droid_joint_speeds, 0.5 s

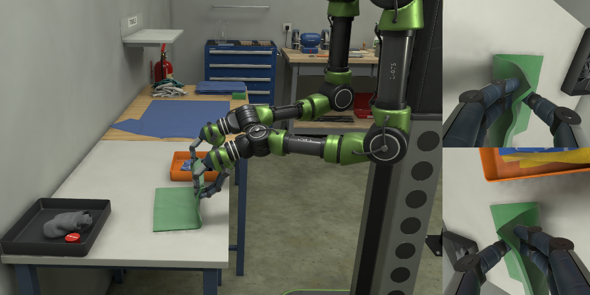R joints -19 -10 97 -41 -22 -133, 551 -104 114, 50 7 -86, -86 -1 -50, 0, tips 0 -7 145, 12 5 147, -12 5 148. L joints -26 -12 98 -61 -38 -110, 524 113 112, 50 6 -86, 85 15 50, 0, tips 0 10 146, 12 -4 146, -12 -3 148. Torso joints 760. Base. Camera 463 1200 686, 0 -93 -37, -100 -1 1

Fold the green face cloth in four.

[0.05, 0.28, -0.25, 0.37, -0.27, -0.34, 1.00, 0.000, 0.000, 0.000, 0.000, 0.000, 0.000, 0.000, 0.000, 0.000, 0.17, 0.25, -0.21, 0.54, -0.06, -0.52, 1.00, 0.000, 0.000, 0.000, 0.000, 0.000, 0.000, 0.000, 0.000, 0.000, 0.000, 0.000, 0.000, 0.000]
